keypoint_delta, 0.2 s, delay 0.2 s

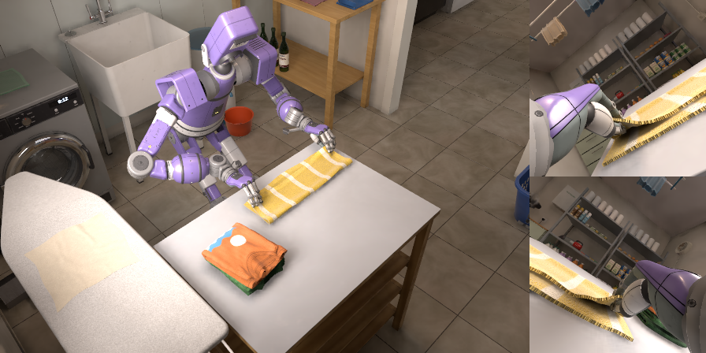R -67 1252 1254, 51 67 -54, 46 -74 -49, 0, tips 15 38 124, 22 49 125, 3 48 125, -13 47 122. L 222 1251 1543, 50 67 -54, -46 74 49, 0, tips 16 -38 126, 22 -54 126, 7 -50 127, -12 -47 122. Base. Camera 2102, -2 67 74, 100 3 0

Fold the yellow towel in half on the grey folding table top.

R495497503497505504498506504t505536482i495478489m502491495r500500500 L496498505496508506500502501t504460479i497523489m498514492r500500500
